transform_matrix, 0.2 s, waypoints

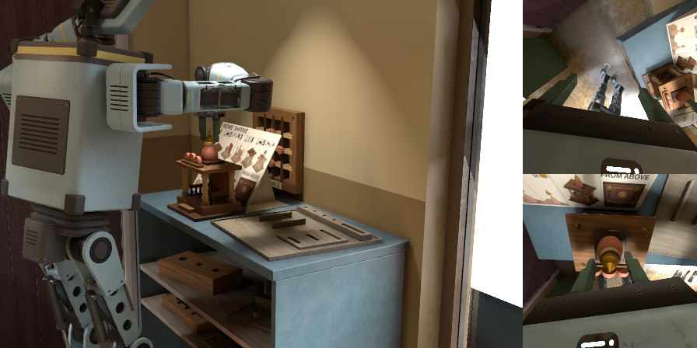R 431 -104 255, 1 0 -100, -8 -100 0, 51. L 335 293 420, 0 0 -100, 46 -89 0, 110. Base. Camera -1262 -1600 610, 78 59 -21, 60 -80 0
right matrix: 0.997 -0.079 0.011 0.431 -0.079 -0.997 0.001 -0.104 0.011 -0.002 -1.000 0.255; gripper: 0.051
left matrix: 0.887 0.461 0.001 0.335 0.461 -0.887 -0.004 0.293 0.000 0.004 -1.000 0.420; gripper: 0.110
base: 0.000 0.000 0.000

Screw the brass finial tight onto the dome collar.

right matrix: 0.997 -0.079 0.010 0.431 -0.079 -0.997 0.001 -0.104 0.010 -0.002 -1.000 0.255
left matrix: 0.887 0.461 0.002 0.335 0.461 -0.887 -0.004 0.293 0.000 0.004 -1.000 0.420
